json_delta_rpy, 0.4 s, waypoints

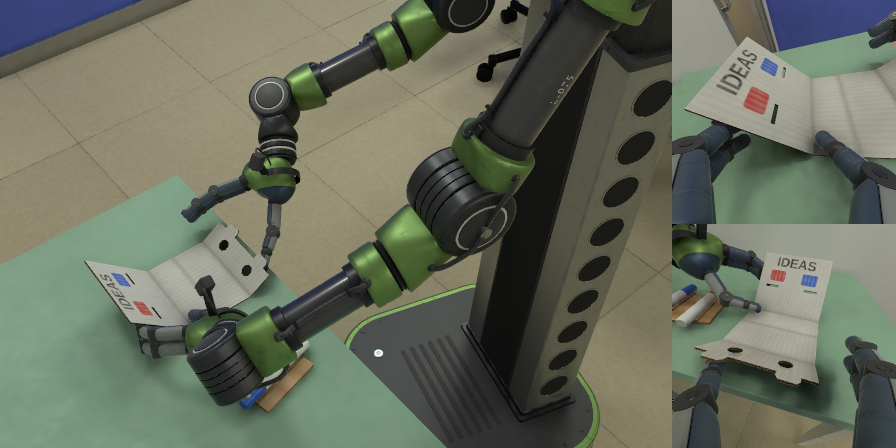R 462 -76 32, 79 44 -42, 54 -83 16, 126, tips 0 -75 146, 12 74 147, -12 74 147. L 587 58 30, 45 -74 -51, -89 -32 -32, 70, tips 0 43 145, 12 -44 147, -12 -44 146. Base. Camera 645 835 1047, -25 -63 -73, -93 37 0

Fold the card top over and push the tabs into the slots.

{"right": {"position": {"x": 7.1, "y": 16.9, "z": 2.7}, "rotation": {"roll": -0.6, "pitch": 1.3, "yaw": 0.8}, "thumb": {"thumb_x": 0.0, "thumb_y": 0.1, "thumb_z": 0.3}}, "left": {"position": {"x": -5.0, "y": -10.2, "z": 3.3}, "rotation": {"roll": 9.3, "pitch": -13.3, "yaw": -9.4}, "grip": 0.59, "thumb": {"thumb_x": 0.0, "thumb_y": 3.7, "thumb_z": 1.1}, "index": {"index_x": 0.0, "index_y": -0.2, "index_z": 0.2}, "middle": {"middle_x": 0.0, "middle_y": -0.2, "middle_z": -0.2}}, "base": {"forward": 0.1, "left": 0.1, "turn_left": 0.0}}
